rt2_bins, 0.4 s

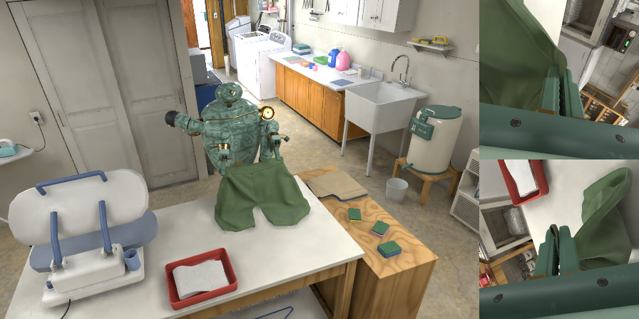R 546 -164 285, 60 -25 -76, -78 1 -62, 4. L 532 149 296, 84 -12 -53, 53 -1 85, 3. Base. Camera 1886 -350 1162, -84 18 -51, 25 96 -8

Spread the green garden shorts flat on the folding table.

0 107 128 104 129 134 128 255 107 128 104 128 125 129 255 128 128 128
